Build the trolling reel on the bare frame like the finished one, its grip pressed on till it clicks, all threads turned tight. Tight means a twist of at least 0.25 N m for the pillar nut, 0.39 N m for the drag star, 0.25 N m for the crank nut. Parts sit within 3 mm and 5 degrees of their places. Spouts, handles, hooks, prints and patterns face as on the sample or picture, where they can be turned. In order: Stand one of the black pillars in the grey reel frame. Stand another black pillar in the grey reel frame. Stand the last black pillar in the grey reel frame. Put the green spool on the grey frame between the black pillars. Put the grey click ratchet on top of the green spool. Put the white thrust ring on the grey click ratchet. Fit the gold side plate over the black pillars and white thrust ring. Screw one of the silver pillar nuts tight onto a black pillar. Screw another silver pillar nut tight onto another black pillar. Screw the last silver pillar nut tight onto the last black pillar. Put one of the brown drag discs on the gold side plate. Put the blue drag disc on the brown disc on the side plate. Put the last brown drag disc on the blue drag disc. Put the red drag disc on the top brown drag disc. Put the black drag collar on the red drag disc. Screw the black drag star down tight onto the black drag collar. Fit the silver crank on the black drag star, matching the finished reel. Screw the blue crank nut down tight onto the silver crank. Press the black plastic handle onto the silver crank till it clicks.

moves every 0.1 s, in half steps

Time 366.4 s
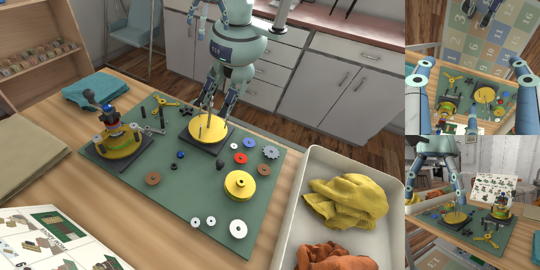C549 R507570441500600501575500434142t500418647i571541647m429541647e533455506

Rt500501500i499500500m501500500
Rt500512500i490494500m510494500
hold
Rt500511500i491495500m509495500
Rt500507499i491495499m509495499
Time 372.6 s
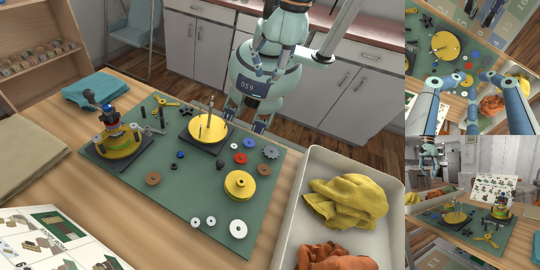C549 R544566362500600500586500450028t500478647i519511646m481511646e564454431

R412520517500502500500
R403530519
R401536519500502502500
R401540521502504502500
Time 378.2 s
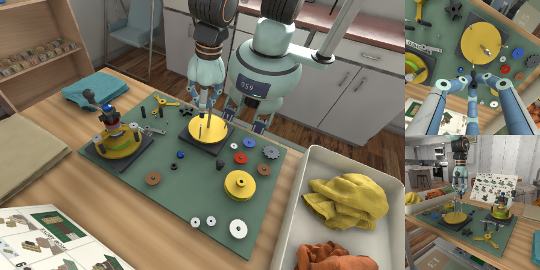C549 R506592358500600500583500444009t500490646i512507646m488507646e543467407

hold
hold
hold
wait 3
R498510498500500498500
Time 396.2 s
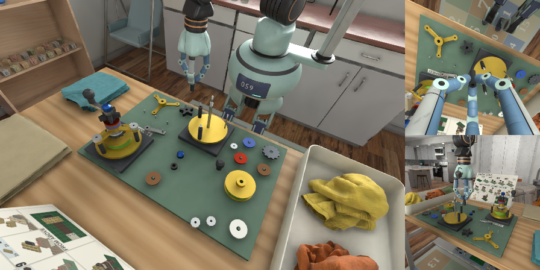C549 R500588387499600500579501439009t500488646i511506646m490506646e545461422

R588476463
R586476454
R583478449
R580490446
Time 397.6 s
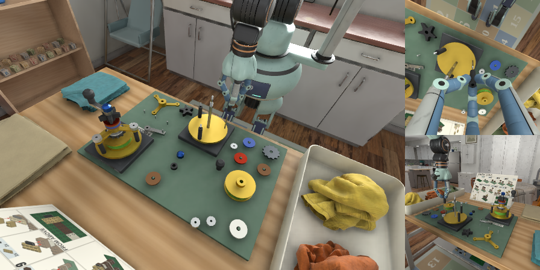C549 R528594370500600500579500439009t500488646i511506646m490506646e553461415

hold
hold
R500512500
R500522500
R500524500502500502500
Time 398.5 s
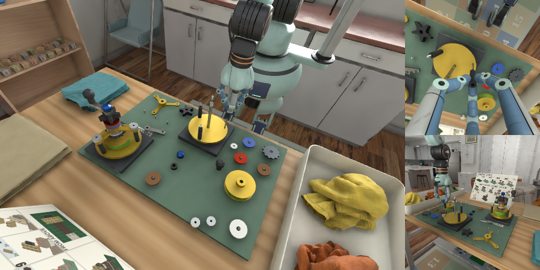C549 R528602370499600501579501439009t500488646i511506646m490506646e551464410

R500550500
R500556500
R500554500
R500538500
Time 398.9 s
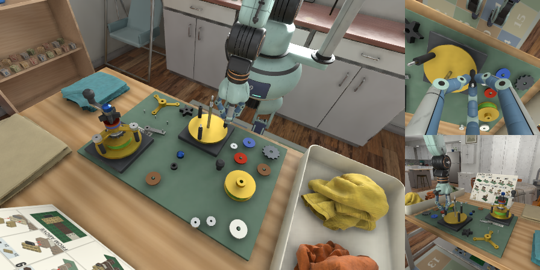C549 R528613370499600501579501439009t500488646i512506646m490506646e546470401

R500522500
R500510500
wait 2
Rt500505498i493496497m506497497
Rt500500499i499500500m501500500
Rt500498500i502501500m498501500
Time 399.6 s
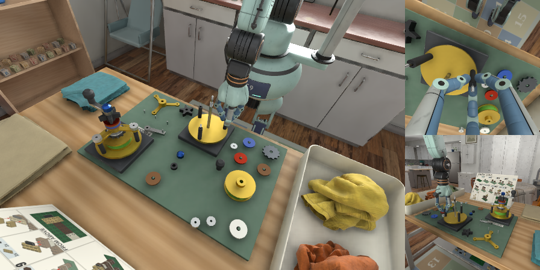C549 R528615370499600501579501439011t500487646i512506647m489507647e545472399

Rt500496500i504502500m496502500
Rt500493500i506503499m493504499
Rt500493500i506504500m493504500
Rt500496500i503503500m495502500
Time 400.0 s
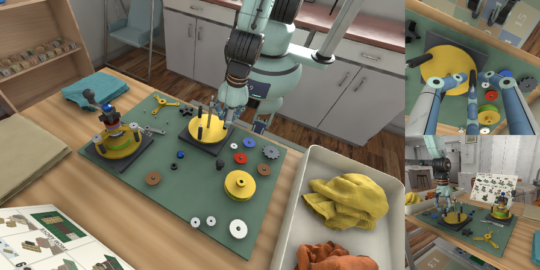C549 R528615370499600501579501439024t500480646i518509646m483510646e545472399

hold
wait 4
R500494500
R500482500
R500460498
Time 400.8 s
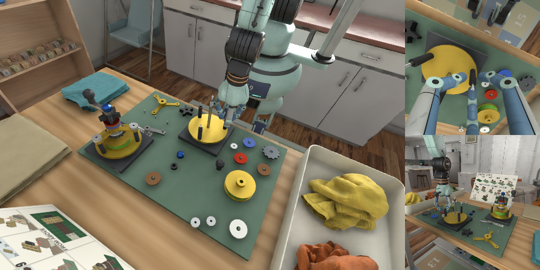C549 R528614370499600501579501439026t500479646i518511646m482510646e545471400

R501436496
R504428482
R508436457
R510454428t500492500i507504500m493504500
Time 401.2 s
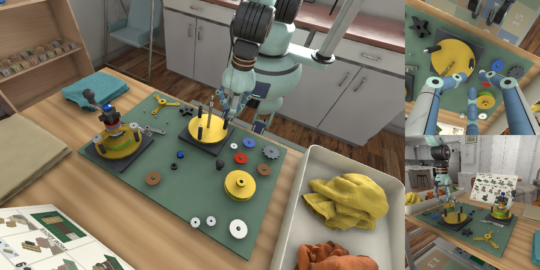C549 R529600366499600501579501439026t500479646i518511646m482510646e551464409

R512472408
R514488401
R516500395498500498500
R515512399
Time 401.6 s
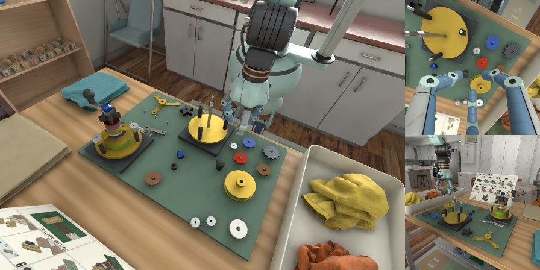C549 R532596344500600501579501439041t500472646i524514646m475514646e552469400

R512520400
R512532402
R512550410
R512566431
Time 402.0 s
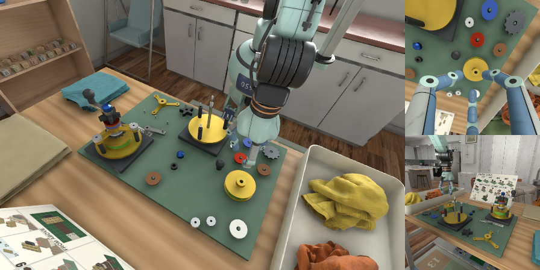C549 R535603323500600501579501439042t500471646i525514646m475514646e551481385

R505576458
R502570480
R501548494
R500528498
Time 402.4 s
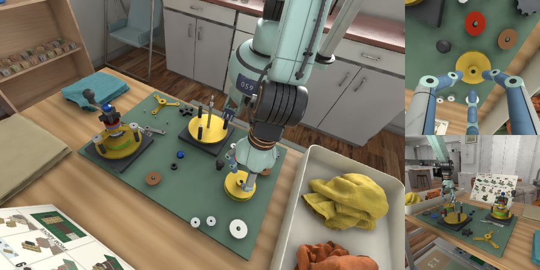C549 R536617317500600501579500439042t500471646i525514646m475514646e550492376

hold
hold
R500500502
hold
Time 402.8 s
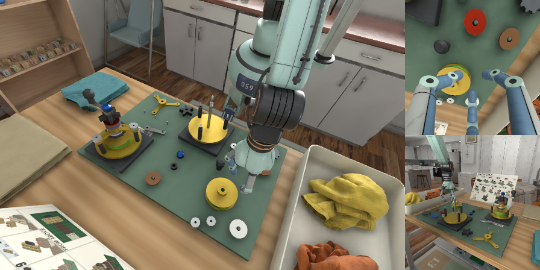C549 R536619317500600500579500439042t500471646i525514646m475514646e550493376

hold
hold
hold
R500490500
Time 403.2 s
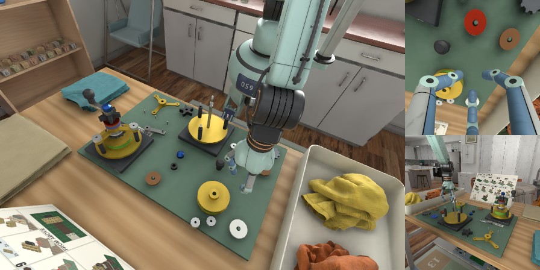C549 R536619317500600500579500439042t500471646i525514646m475514646e550492376

R496480499
R483474492
R467476484
R448486478
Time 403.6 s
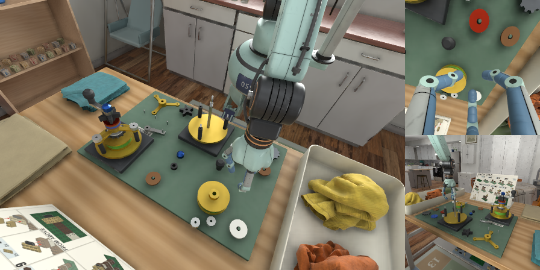C549 R532614316500600500579500439042t500471646i525514646m475514646e549491377

R438500474
R451512479
R467520484
R485522493
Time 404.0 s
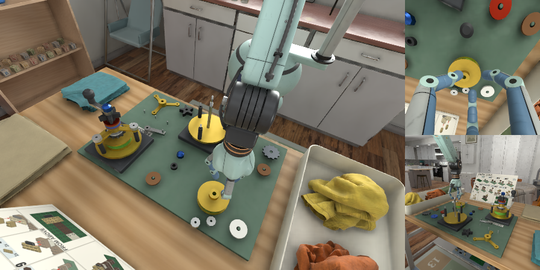C549 R522616311500600501579500439042t500471646i525514646m475514646e544497374

R497520497
R500514500
hold
hold
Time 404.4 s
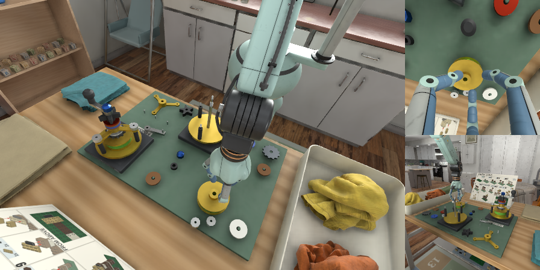C549 R521619311500600500579500439042t500471646i525514646m475514646e543499373

hold
R502490500
R500480500
R489474495
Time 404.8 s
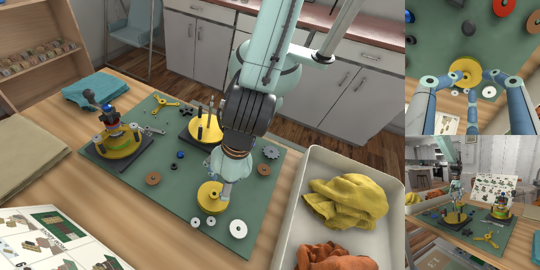C549 R521616311500600500579500439042t500471646i525514646m475514646e544498374

R479476491
R478496489
R480518487
R488526491
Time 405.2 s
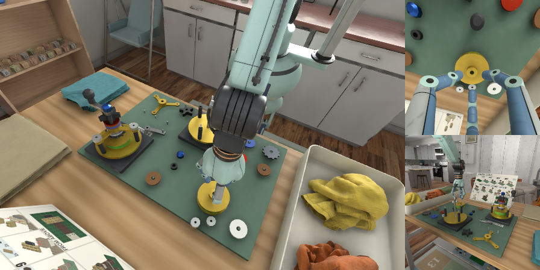C549 R517616308500600500579500439042t500471646i525514646m475514646e542500373

R495522497
R498512500
hold
hold
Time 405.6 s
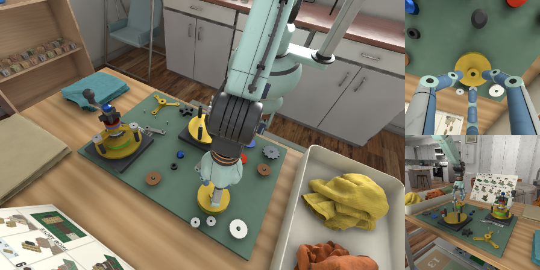C549 R516619308500600500579500439042t500471646i525514646m475514646e541503372

R500508502
R500516502
R500524500
R500528498t500504500i496498500m504498500
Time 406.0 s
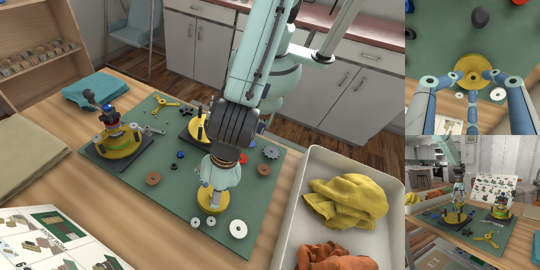C549 R516622308500600500579500439042t500471646i525514646m475514646e540504372

R500524500
R500518500t500504500i496497500m504498500
R500510500t500504500i496497500m504498500
Rt500504500i496497500m504498500
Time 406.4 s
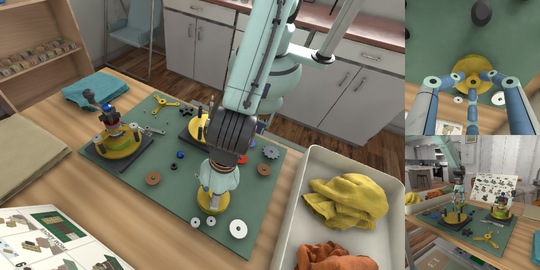C549 R516626308500600500579500439031t500477646i520511647m480512646e540507370

Rt500504500i496498500m504498500
Rt500504500i495498500m504498500
Rt500504500i500501500m504498500
Rt500500501i499499500m501500500
Rt500507497i489493495m510494495
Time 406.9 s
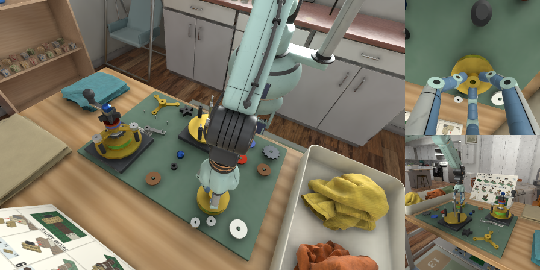C549 R516626308500600500579500439025t500480647i519511647m483510647e540507370

Rt500513493i480488489m517489490
R500498500t500515492i480488488m519489489
R500486500i481489489
R500470502i482490489
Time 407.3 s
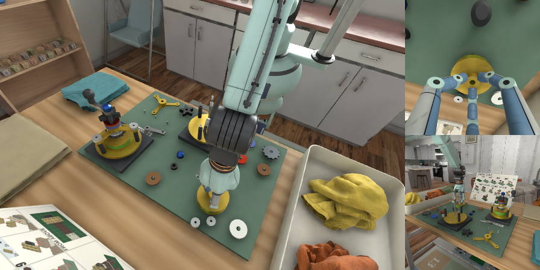C549 R516625308500600500579500439022t500481646i516509646m484509646e540506371

R500444508
R500420516t500514493i480489488m519489488
R498408534t500516491i478488486m521488486
R498410553t500518490i476486484m524486484
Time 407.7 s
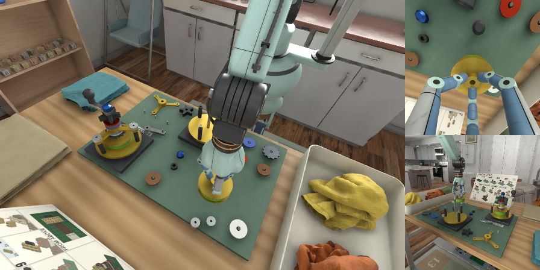C549 R516609312500600500579500439021t500481646i516509646m484509646e542494377

R497418567t500519490i475486483m524486484
R497426575
R495432585
R496440589
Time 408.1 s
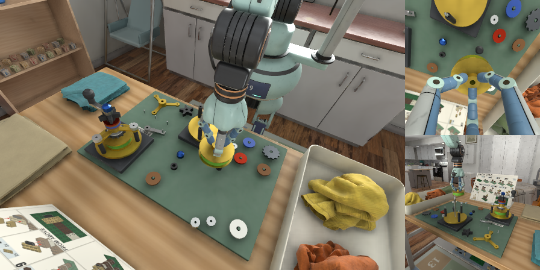C549 R515593328500600499579500439021t500482646i516509646m484509646e544477392

R495444593
R495448595
R494452597
R497456594
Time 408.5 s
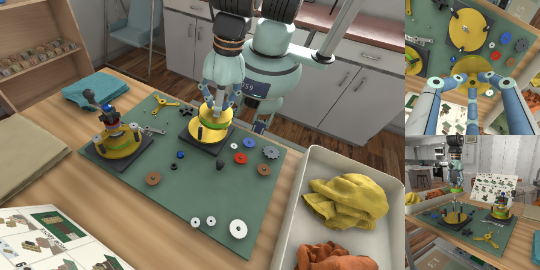C549 R514581349500600499579500439021t500482646i516509646m484509646e549465409

R496462589
R496470583
R497484567
R496498552
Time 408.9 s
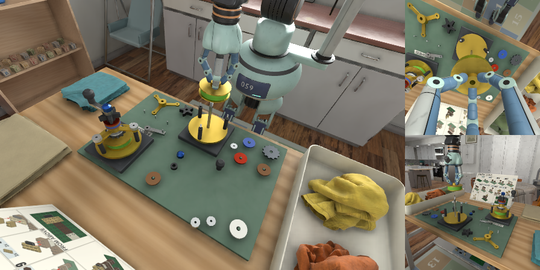C549 R514575367500600499579500439021t500482646i516509646m484509646e554458422

R498514528
R500522510
R500516502
hold
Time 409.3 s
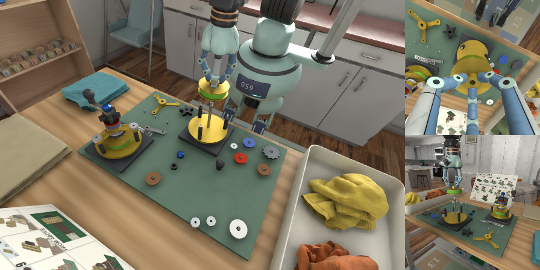C549 R513578371500600500579500439021t500482646i516509646m484509646e554458422

hold
hold
hold
R500508498
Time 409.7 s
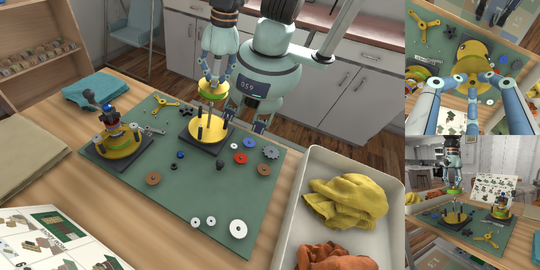C549 R513579371500600500579500439021t500482646i516509646m484509646e554458422

R501520496500500498500
R500530498
R498536498
R500532500
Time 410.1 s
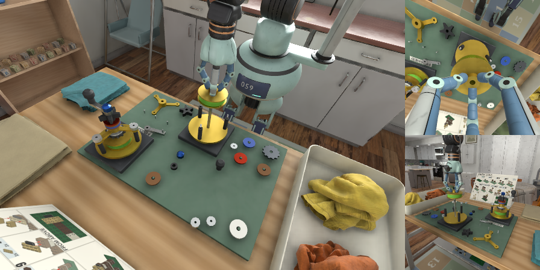C549 R513585370501600501579499439021t500482646i516509646m484509646e551460419

R502526500
R500522500
R500522500
R500532500
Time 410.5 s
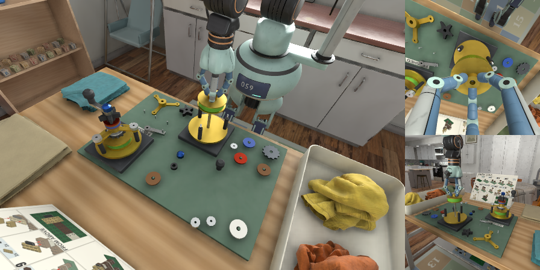C549 R513591370501600500579499439021t500482646i516509646m484509646e548462415

R500544500
R500552500
R500552500
R500550500
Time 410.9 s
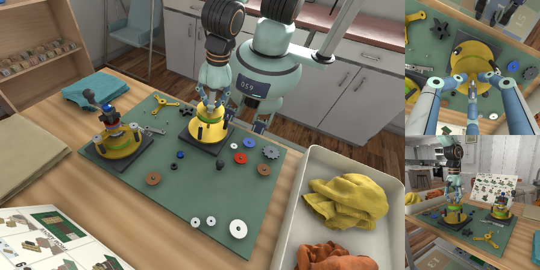C549 R513602370501600501579499439021t500482646i516509646m484509646e544466409

R500552500
R500550500
R500542500
R500532500
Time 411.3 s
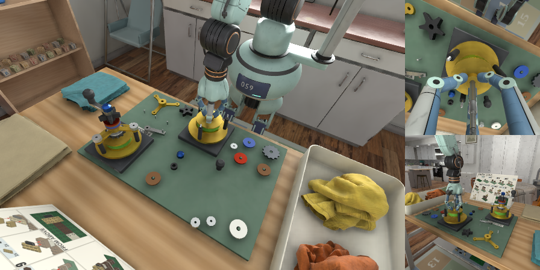C549 R514613370501600501579499439021t500482646i516509646m484509646e539472402

R500518500
R500508500
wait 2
Rt500515493i480489488m519489489
Rt500505498i493496497m507496497
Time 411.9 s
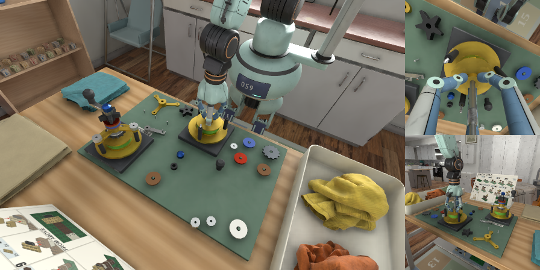C549 R514614370501600500579499439021t500482646i516509646m484509646e538474401

Rt500499500i501500500m499500500
Rt500497500i503502500m497502500
Rt500495500i504502500m496502500
Rt500492500i507504500m493504500
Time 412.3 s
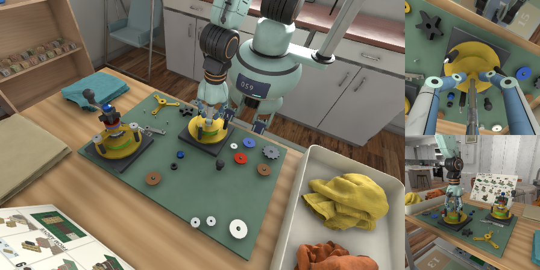C549 R514614370501600500579499439028t500478646i519511646m481511646e537474401

Rt500494500i505504500
Ri504502500m496502500
Rt500499500i501501500
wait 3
R500498500
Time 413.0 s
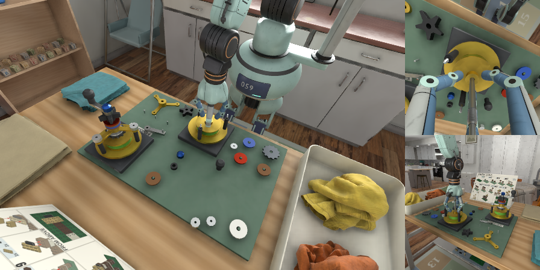C549 R514614370501600500579499439040t500472646i524514646m476514646e538474401

R500486500
R500470500
R500444500
R502418500
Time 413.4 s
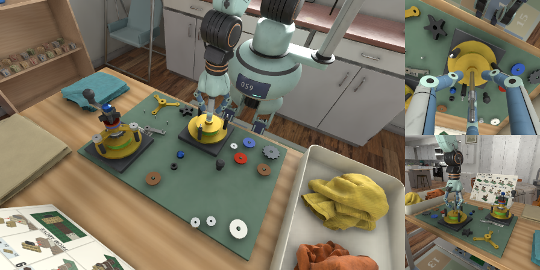C549 R514605370501600500579499439040t500472646i524514646m476514646e541470405

R506400499
R513400495500498500500t500493500i506503500m494504500
R527416488500494500500t500485500i513507500m487508500
R545442483500490498500i512507500
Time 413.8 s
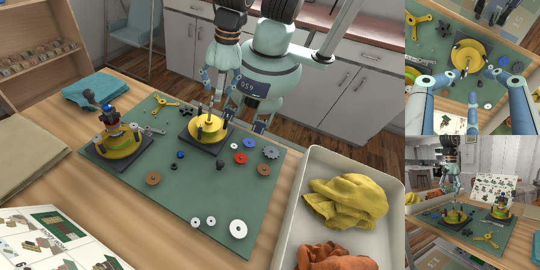C549 R518585369500600500581499441057t500463646i531518647m469518646e551460418

R565480476500486498500
R581514469500482500500
R588536465500482500500
R593542461500482500500
